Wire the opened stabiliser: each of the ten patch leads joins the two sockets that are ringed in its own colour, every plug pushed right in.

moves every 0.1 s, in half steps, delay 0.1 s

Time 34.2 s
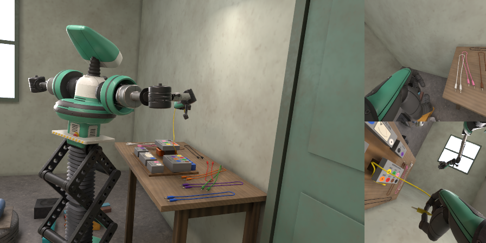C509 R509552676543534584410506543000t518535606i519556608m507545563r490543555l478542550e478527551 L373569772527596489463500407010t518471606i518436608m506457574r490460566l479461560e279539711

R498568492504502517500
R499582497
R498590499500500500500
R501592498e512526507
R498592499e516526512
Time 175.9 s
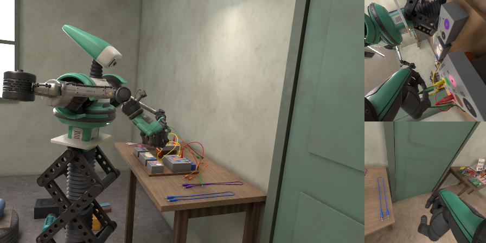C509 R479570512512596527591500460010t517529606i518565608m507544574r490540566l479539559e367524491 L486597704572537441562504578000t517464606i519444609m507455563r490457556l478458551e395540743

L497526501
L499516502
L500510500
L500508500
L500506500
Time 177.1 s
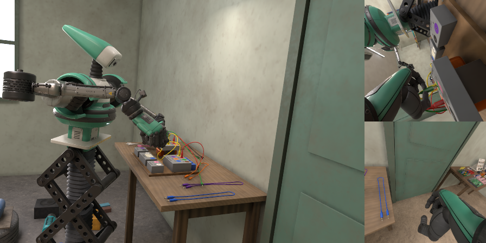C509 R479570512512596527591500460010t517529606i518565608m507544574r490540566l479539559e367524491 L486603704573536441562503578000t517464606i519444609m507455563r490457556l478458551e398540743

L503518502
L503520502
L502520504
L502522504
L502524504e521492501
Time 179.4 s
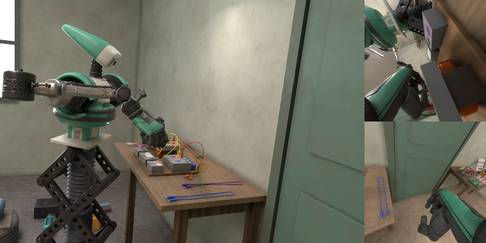C509 R479570512512596527591500460010t517529606i518565608m507544574r490540566l479539559e367524491 L486609704573536442562504579000t514463605i519443610m507455563r490457556l478458551e403539744

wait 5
Lt505480487i505521484
Lt502492496i502509495
Lt500501500i500500501
Li500499500
Lt500502500i499498500
Lt500503500i499498499
Lt500506500i499494499m500500501r500501501l500500501
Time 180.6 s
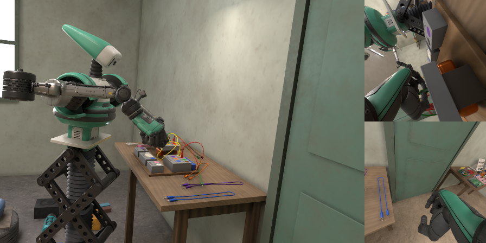C509 R479570513512596527591500460010t517529606i518565608m507544574r490540566l479539559e367524491 L486609705573536442562504579002t514465606i518442610m507455563r490457556l478458551e403539744

Lt502507500i499491498m500501505r500502503l501502503
Lt503504500i500494498m500502507r500504504l501503504
Lt503501501i500498499m500502508r500502506l500501504
L499498502i500501500m500500506l500501502
L493492507r500500503l500500502
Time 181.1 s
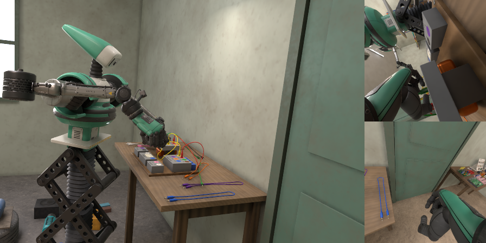C509 R479570512512596527591500460010t517529606i518565608m507544574r490540566l479539559e367524491 L486609704573536442562504579011t517471606i518434608m507457570r490460561l478460555e403539744

L484480514t500503500i500498500m500500502r500500502
L478452517t499509501i499492500r500500502l501500502
L477422518t498513501i498487500r500500502
L481400514t497516509i498484509r500500502l500500502
L491392506t498515514i498485515l500500502e450488492
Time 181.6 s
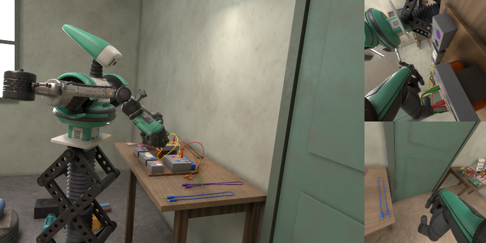C509 R479570513512596527591500460010t517529606i518565608m507544574r490540566l479539559e367524491 L482600708573536442561503579022t516479607i516427608m507457574r490460565l479461558e395537743

L498394499t500512513e462492493
L501402498i500496506e471494493
L500424500
L500450500t500500501
L500474500
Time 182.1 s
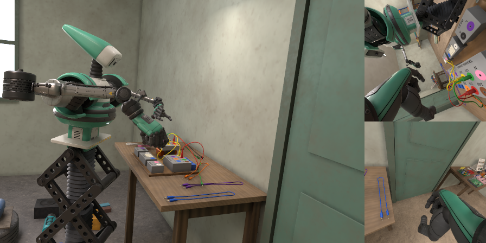C509 R479570512512596527591500460010t517529606i518565608m507544574r490540566l479539559e367524491 L481575709573537442561503579047t515496623i515411623m507457574r490460566l478461560e384534741

hold
hold
hold
B501498499
B502491496
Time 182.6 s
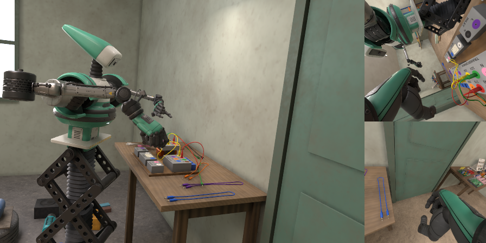C509 R479570513512596527591500460010t517529606i518565608m507544574r490540566l479539559e367524491 L481571709573536442562504579046t515495623i515411624m507457574r490460566l478461560e384533741

B505481490
B508469484
B511458479
B512449475
B514443472
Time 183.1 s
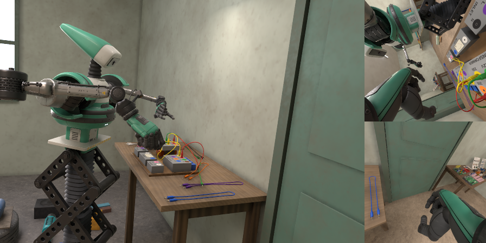C509 R476569498513596526590500456010t517529606i518565608m507544574r490540566l479539559e363524480 L486572694570536438565504576046t515495623i515411624m507457574r490460566l478461560e390533729

B515438469
B516434467
B516433466
B516433466
B515436468
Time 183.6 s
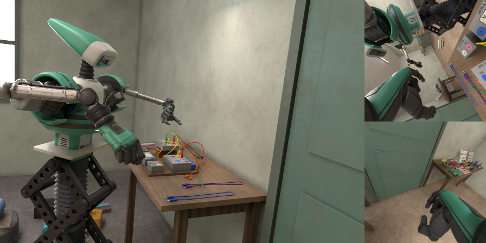C509 R463570454516596525584500446010t517529606i518565608m507544574r490540566l479539559e349524450 L495571648563536431573504568046t515495623i515411624m507457574r490460566l478461560e404533695

B514440470
B513447473
B512454477
B510464482
B507474487
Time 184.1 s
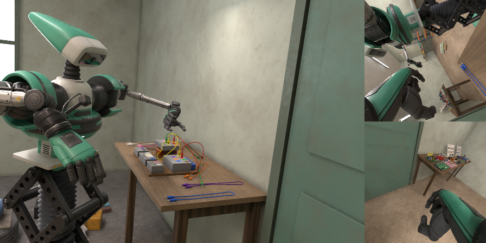C509 R447570416519595523578500437010t517529606i518565608m507544574r490540566l479539559e334524425 L499571605555536425580503560046t515495623i515411624m507457574r490460566l478461560e414533662

B504486492
hold
hold
hold
hold
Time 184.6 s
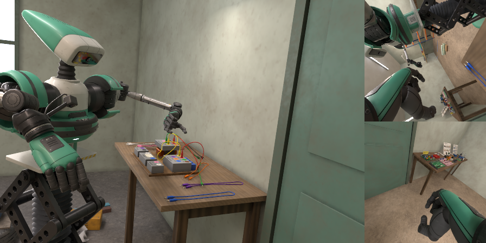C509 R443570408519596523576500435010t517529606i518565608m507544574r490540566l479539559e330524419 L500571595553536424581503558046t515495623i515411624m507457574r490460566l478461560e416533654

hold
hold
hold
hold
hold
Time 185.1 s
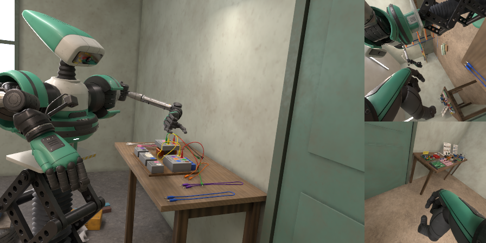C509 R443570407519596523576500435010t517529606i518565608m507544574r490540566l479539559e330524419 L500571595553536424581503558046t515495623i515411624m507457574r490460566l478461560e416533654

hold
L502500501497494501500
L505500503493486503500
L509502508490472505500
L513504513485460509500
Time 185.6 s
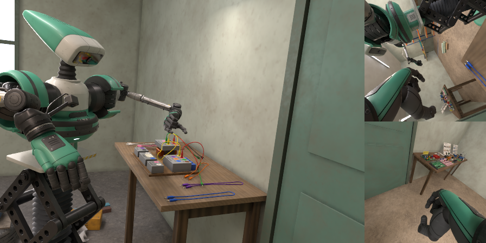C509 R443570408519596523576500435010t517529606i518565608m507544574r490540566l479539559e330524419 L500571596556535425578506562046t515495623i515411624m507457574r490460566l478461560e415533654

L516506515481450514500
L521506516481444519500
L524508515484444525500e452504493
L524512515484446533500
L525514516485448535500
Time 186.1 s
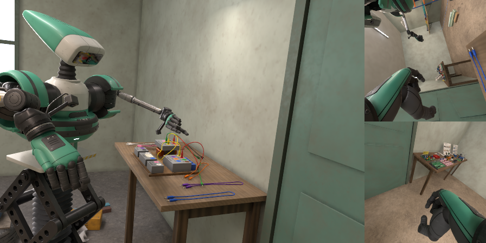C509 R443570408519596523576500435010t517529606i518565608m507544574r490540566l479539559e330524419 L506573600579536450543525587046t515495623i515411624m507457574r490460566l478461560e403534653

L525520516486450541500
L528524515488454545500
L531530515489456547500
L533536516488462552500
L533542516489466555500
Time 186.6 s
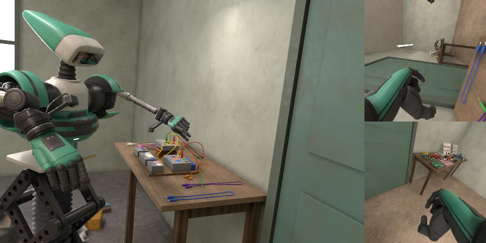C509 R443570408519596522576500435010t517529606i518565608m507544574r490540566l479539559e330524419 L513580606576562480490542590046t515495623i515411624m507457574r490460566l478461560e401527652

L533548519488470556500
L535554520485472557500
L537562521480476558500
L537568521477480559500
L535574522475484558500
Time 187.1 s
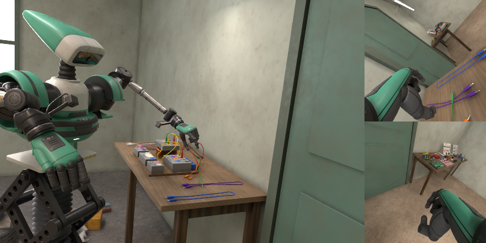C509 R443570408519596522576500435010t517529606i518565608m507544574r490540566l479539559e330524419 L520594611540590485446537576046t515495623i515411624m507457574r490460566l478461560e421515651

L534580524472486556500
L533586526465486551500
L531588526464486546500
L526582523469488535500
L519572519475488524500
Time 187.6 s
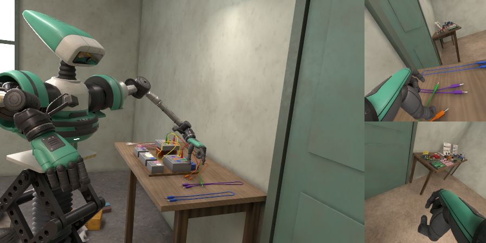C509 R443570408519596523576500435010t517529606i518565608m507544574r490540566l479539559e330524419 L528616617498592461423524559046t515495623i515411624m507457574r490460566l478461560e446528647

L510550511484492514500
L504532505
hold
L500504500
hold
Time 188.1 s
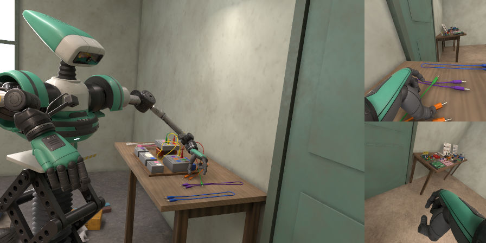C509 R443570408519596523576500435010t517529606i518565608m507544574r490540566l479539559e330524419 L530628619490585449417522552046t515495623i515411624m507457574r490460566l478461560e452543643

L500500500500500500500
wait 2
L502508504
L506518506
L505524503
L503520502
